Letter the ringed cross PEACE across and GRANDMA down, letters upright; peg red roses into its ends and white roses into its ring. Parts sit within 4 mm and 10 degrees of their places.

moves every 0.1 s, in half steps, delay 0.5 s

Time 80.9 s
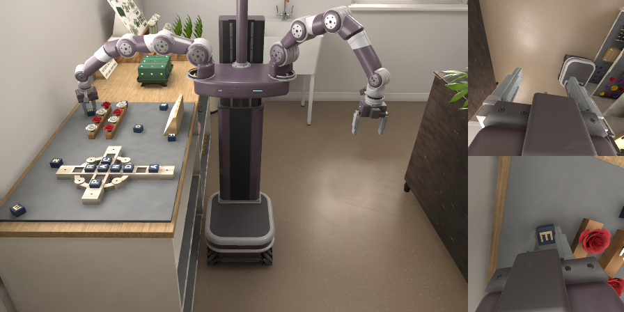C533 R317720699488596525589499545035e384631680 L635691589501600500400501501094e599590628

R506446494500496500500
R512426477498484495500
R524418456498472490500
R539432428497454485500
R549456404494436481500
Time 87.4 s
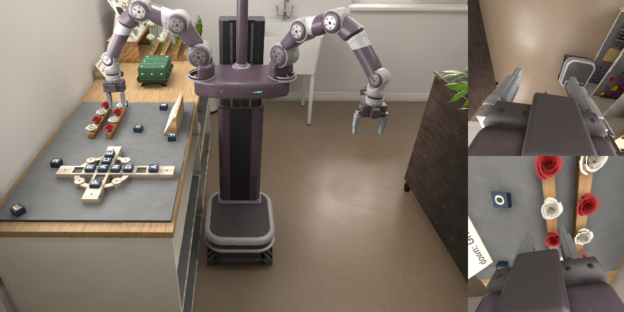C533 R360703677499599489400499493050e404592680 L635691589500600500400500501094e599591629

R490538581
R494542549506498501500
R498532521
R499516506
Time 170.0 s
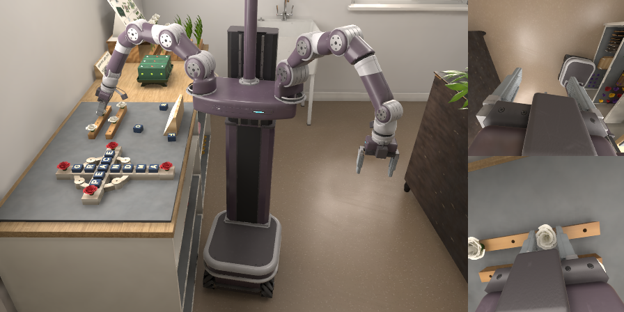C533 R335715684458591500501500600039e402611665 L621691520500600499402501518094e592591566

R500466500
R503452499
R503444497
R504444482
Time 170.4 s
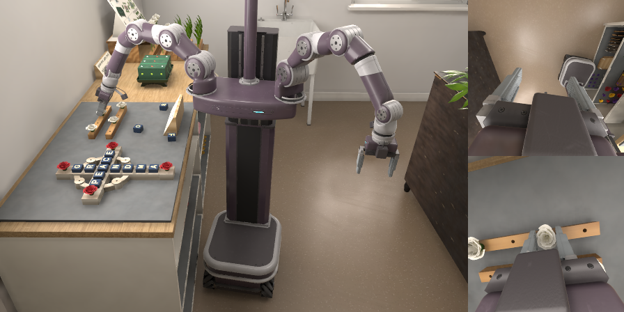C533 R335715684458591500501500600038e401611665 L621691520500600499402500518094e592591566

R504446463
R507454433
R512464405
R514472387500500500500
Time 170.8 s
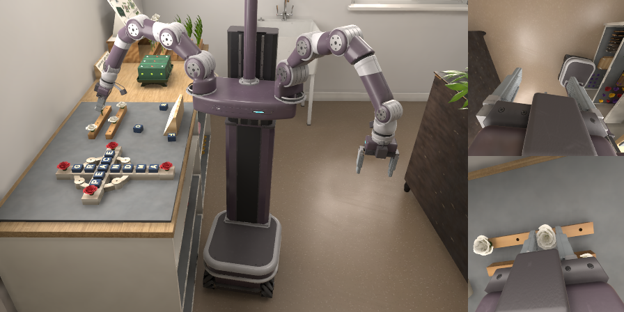C533 R335708684458591500501500600038e403607664 L621691520500600499402501518094e592591566

R515480379
R515486379
R515490379
R514492376
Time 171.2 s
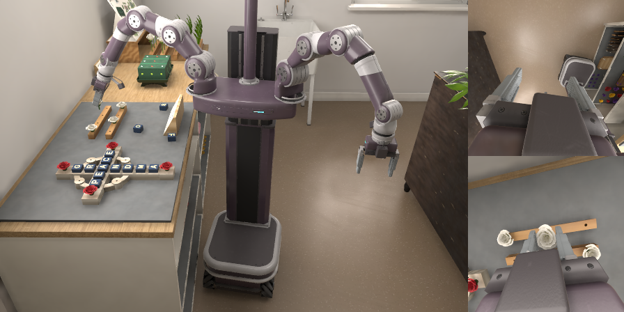C533 R336697673458591501501500600038e406597658 L621691520500600499402501518094e592591566

R514494374
R514496374
R517498373
R519500373
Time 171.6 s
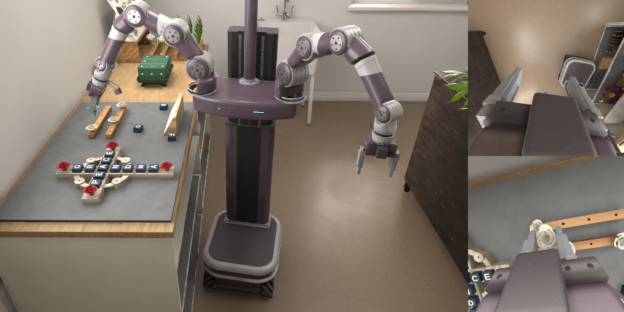C533 R339693648458591501501500600038e407588644 L621691520500600499402501518094e592591566

R517502377
R517504379
R515506379
R515508379
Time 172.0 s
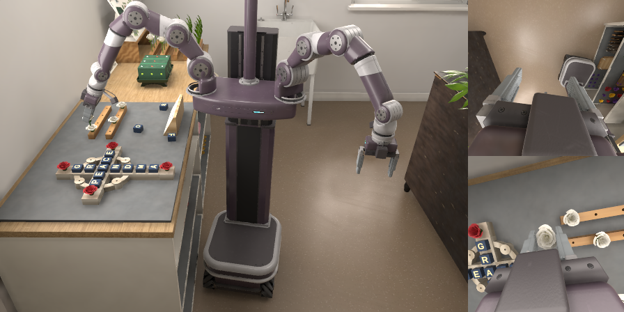C533 R342692621458591501501499600038e409586629 L621691520501600499402501518094e592591566

R515508379
R515512379
R514516380
R512524386
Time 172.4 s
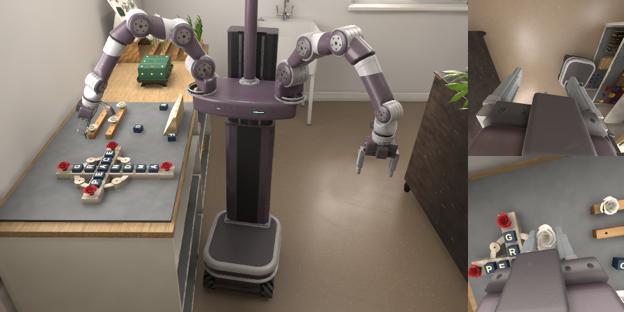C533 R345693595458591501502500600038e413590614 L621691520500600499402501518094e592591566

R512532399
R509538427
R504540455
R502530482
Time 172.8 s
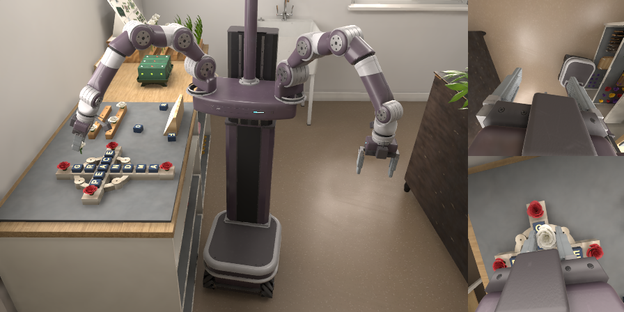C533 R348695568458591501502500600038e415596600 L621691520500600499402501518094e592591566

R501514498
R499504502
hold
hold
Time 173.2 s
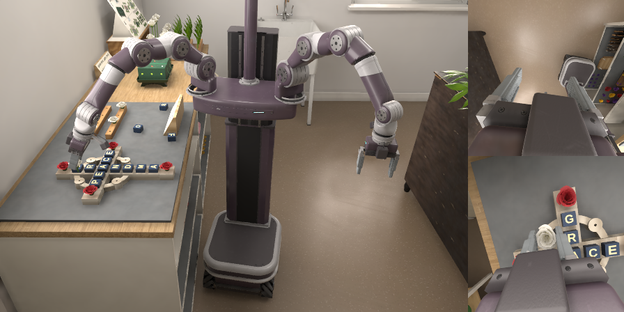C533 R351702549458591501502500600038e416608588 L621691520500600500402500518094e592591566

hold
hold
hold
R501498504
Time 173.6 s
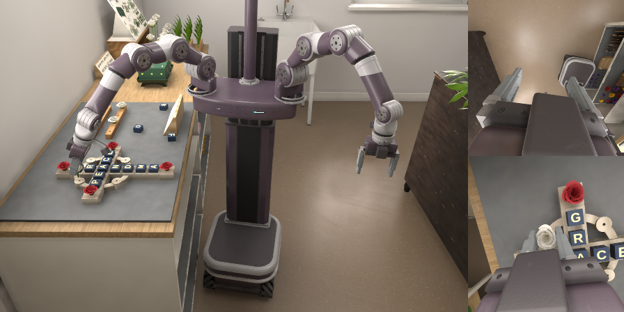C533 R351706547458591500501500600038e415612586 L621691520500600499402500518094e592591566

hold
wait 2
R501504503
R501510503499500502500
R501508503
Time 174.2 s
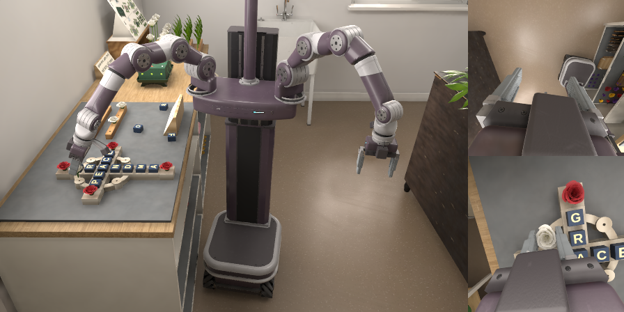C533 R351706547458591500501501600038e415612586 L621691520500600499402500518094e592591566

R501502503
hold
hold
hold
hold
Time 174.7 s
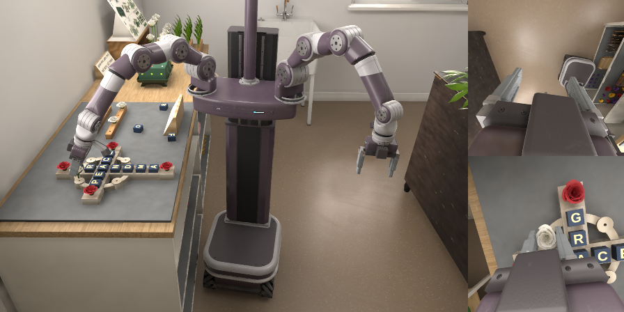C533 R351707547457590500501501600038e415612586 L621691520500600499402500518094e592591566

hold
R502504501
R504510501
R499510502
R497508503
R497506503
R499506502
R499504502
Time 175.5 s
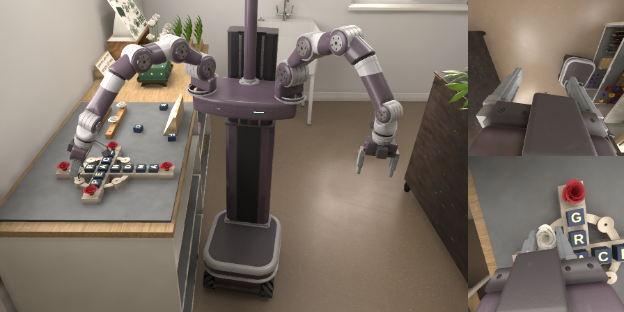C533 R351708547457590500501501600038e415613585 L621691520500600499402500518094e592591566

hold
R501498503
hold
hold
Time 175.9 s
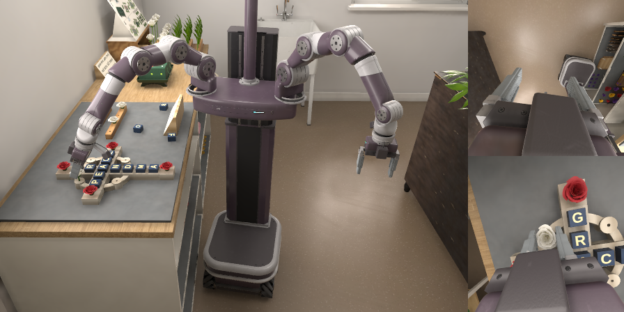C533 R350710547457590500501501600038e414615585 L621691520500600499402500518094e592591566

hold
R501508503
R501516503
R502518501
R502516501498500499518
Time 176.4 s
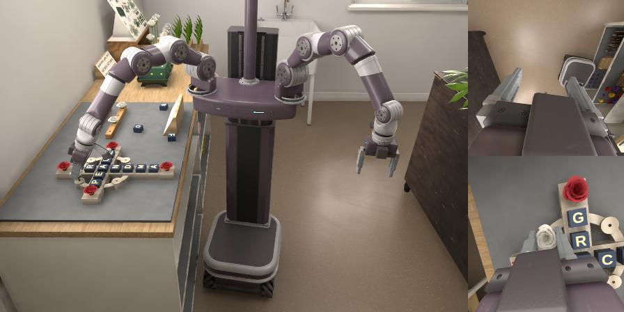C533 R350711547457590500501501600038e414615585 L621691520500600499402500518094e592591566

R501510503
hold
hold
R499494502
R499474502
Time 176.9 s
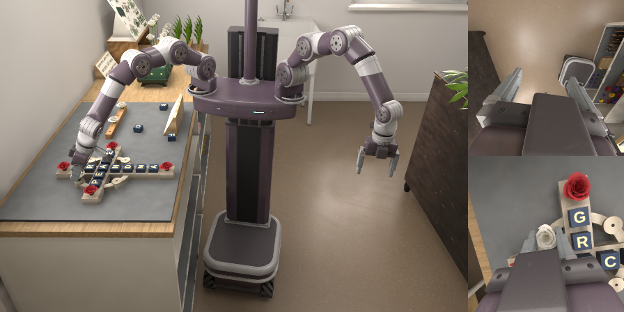C533 R350714547457590500501501600038e414617585 L621691520500600499402500518094e592591566

R501450504
R499432515500502500500
R496426532500506500500
R491440565501514498500
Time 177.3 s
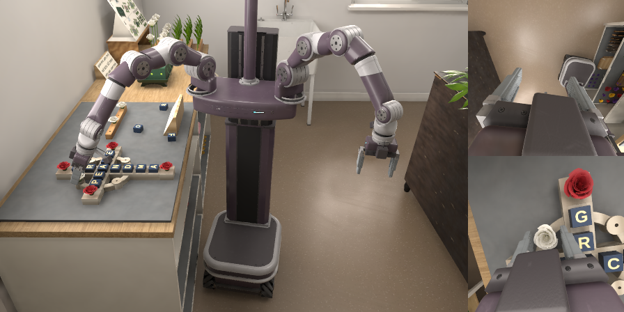C533 R351715547457590499501501600056e414618585 L621691520500600499402500518094e592591566

R486458594499522496500
R481478614499528496500
R480490626501530496500
R482498631501530496500
